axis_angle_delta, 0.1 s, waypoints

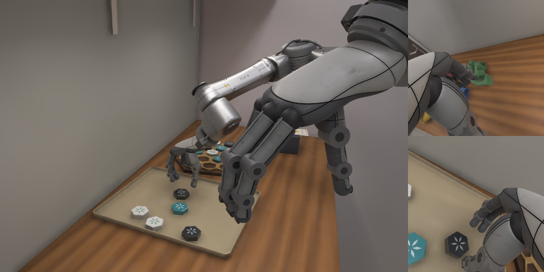R 561 -564 53, -1 0 -100, 60 -80 0, 49, tips 13 18 134, 26 83 135, 7 83 135, -11 44 71. L 614 5 351, 0 0 -100, -100 0 0, 104, tips 9 10 133, 25 -112 135, 6 -113 135, -11 -113 131. Base. Camera 793 254 514, -31 -88 -36, -95 32 4

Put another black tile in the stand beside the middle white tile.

right position: 0.6 0.6 -0.3; rotation: -0.05 -0.23 0.97 2.3; gripper: 5.0; thumb: 0.0 0.0 0.0; index: 0.0 0.0 0.0; ring: 0.0 0.0 0.0
left position: 0.0 0.0 0.1; rotation: -0.82 -0.55 -0.15 0.1
base: 0.1 0.0 0.0
